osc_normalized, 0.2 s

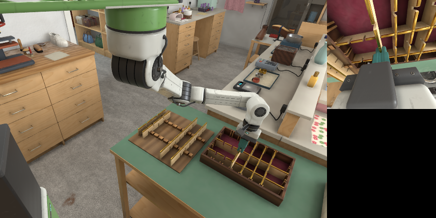R 808 -63 913, -12 -5 -99, 43 -90 0, 4. Base. Camera 151 -481 1616, 39 71 -59, 89 -45 4

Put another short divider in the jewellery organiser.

[0.008, 0.005, -0.045, -0.022, 0.043, 0.000, 1.00, 0.000, 0.000, 0.000]
